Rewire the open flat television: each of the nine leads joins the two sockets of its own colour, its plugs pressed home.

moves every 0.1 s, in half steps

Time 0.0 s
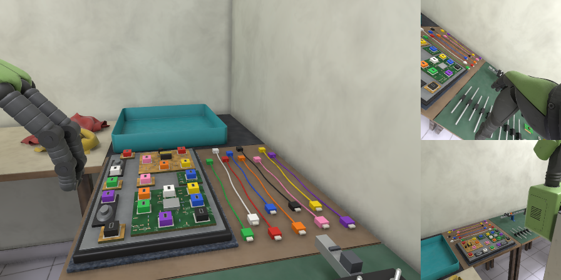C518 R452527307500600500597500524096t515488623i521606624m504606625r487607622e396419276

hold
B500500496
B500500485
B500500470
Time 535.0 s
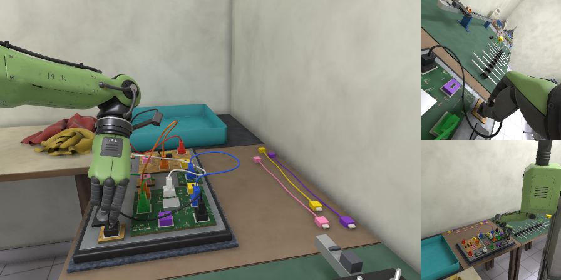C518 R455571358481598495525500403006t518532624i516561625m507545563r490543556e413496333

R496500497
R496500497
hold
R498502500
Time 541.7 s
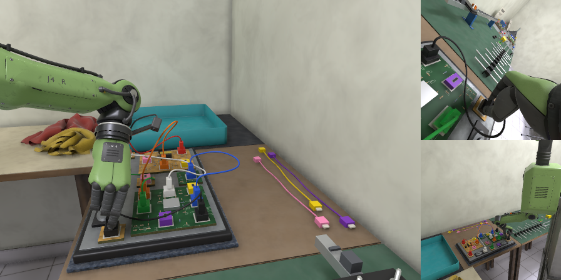C518 R454573359477597494528501404005t518533623i515561625m507545563r490543556e413497334

R495510493500500502500t500499500i500500501
R497506495t500498500i500501500
R498502498500500500500t500498500i500503500
R500496500t500497500i500503499
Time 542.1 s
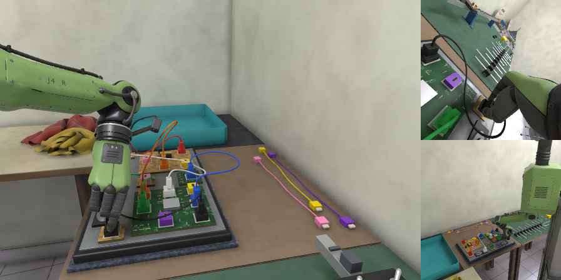C518 R453574358477597494528501404009t518530624i516563625m507545563r490543556e413497334

R500496502t499495500i500505500m500499503r500499503
R504480503501498496500t497495500m500499507r500498506
R512454502504492490500t497497501m500498507r500497507
R516422499507484485500m499500506r500499505
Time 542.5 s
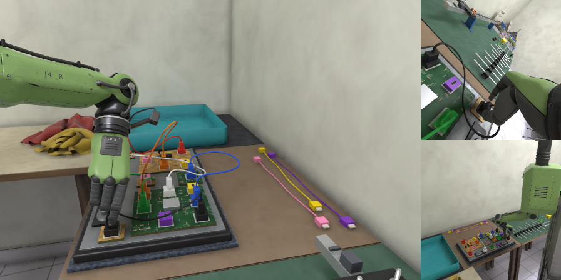C518 R455569359480598495531501405016t516525624i516568625m507543569r490541562e413496331

R518396499507478481500i499500500m499500505r500499504
R521384494506472479500m500500502
R527382484504468476500m500500502r500500502
R538390470496466477500
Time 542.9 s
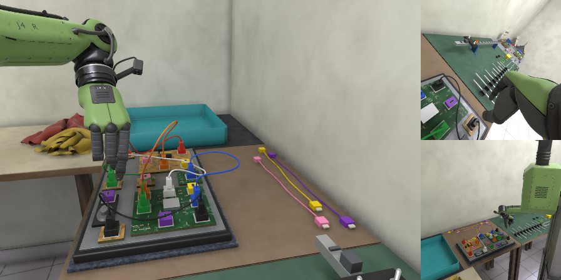C518 R460545357497600498549500413016t515525625i515568625m506543573r490540566e417487315

R550402456485464481500
R561420444472464487500
R571436433461466493500
R576450428451468502500
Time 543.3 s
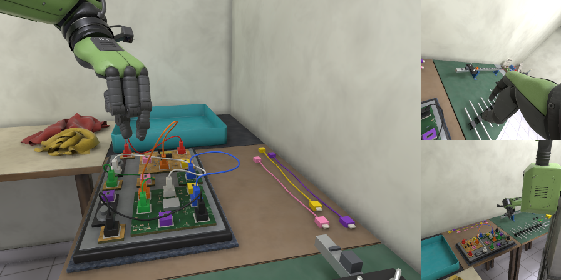C518 R473527345510597480569479431016t515525625i515568625m506543574r490540566e431470303

R580460425444472508500
R583466421440480516500
R585466420439490522500
R587466420443500526500
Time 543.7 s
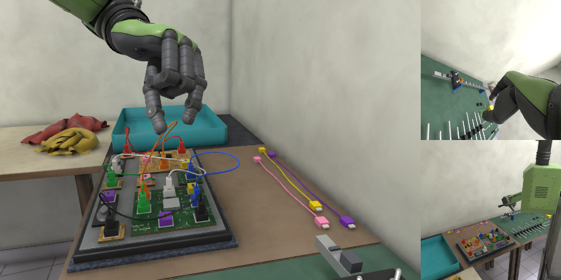C518 R491519327506581442582463456016t515525625i515568625m506543574r490540566e442459303

R588466418448510529500
R578470428461514526500
R561476444476514522500
R545482453482512519500
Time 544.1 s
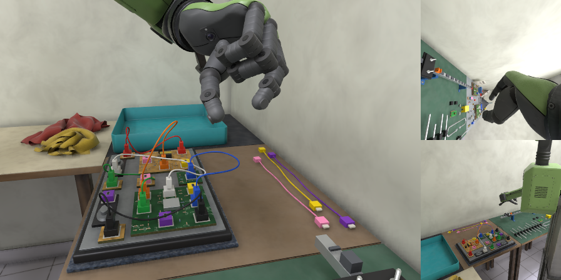C518 R507512311485559421585467460016t515525625i515568625m506543574r490540566e448458309

R538482456487512518500
R548478446488510522500
R566472426489508530500
R578468414492502533500
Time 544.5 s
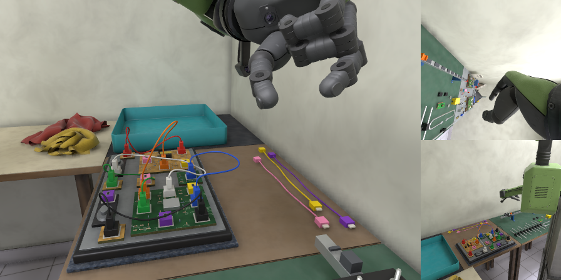C518 R517506298469547417587479455016t515525625i515568625m506543574r490540566e453457314

R578468412495492530500
R566470422496486522500
R551472438497484516500
R531482461499488508500
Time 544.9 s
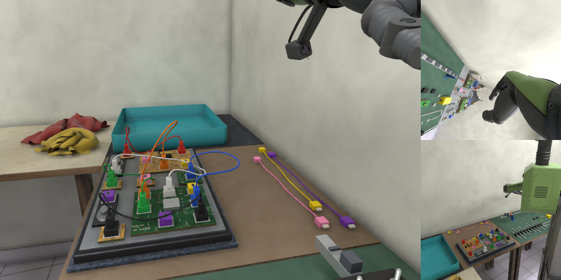C518 R530500283466539415591493460016t515525625i515568625m506543574r490540566e458453317

R515494486500492502500
hold
hold
hold
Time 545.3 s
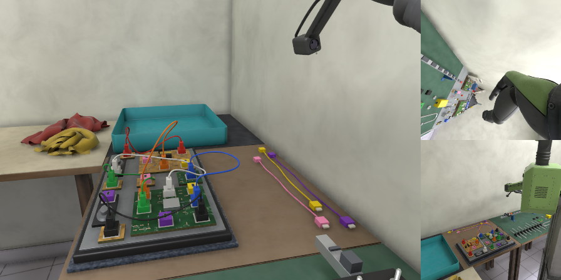C518 R533499280469538413593495465016t515525625i515568625m506543574r490540566e458452317

R498500500500500500500
B500500501
B502500510
B504500524
R501498506 B506500541
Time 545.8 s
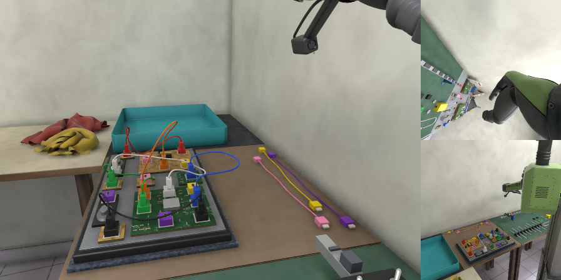C518 R537499288473538412595495469016t515525625i515568625m506543574r490540566e460452321

B508500554
R501498508 B510501564
B511501569
B512501570
